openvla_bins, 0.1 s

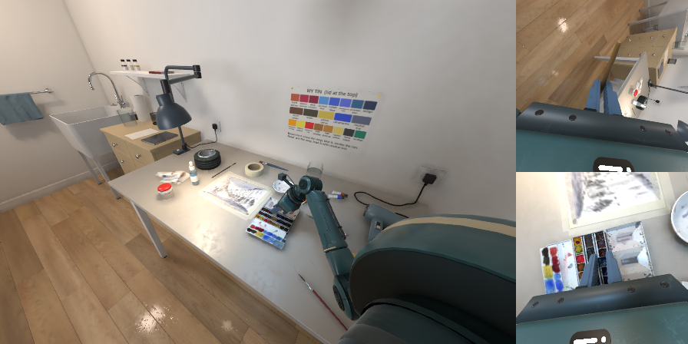R 71 154 720, -50 52 69, 52 -46 72, 16. L -528 273 201, -35 25 90, 0 -96 27, 8. Base. Head -31 33. Camera 567, 0 -84 -55

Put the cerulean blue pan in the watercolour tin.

128 128 129 123 129 128 0 128 128 128 128 128 128 0 128 128 128 128 128
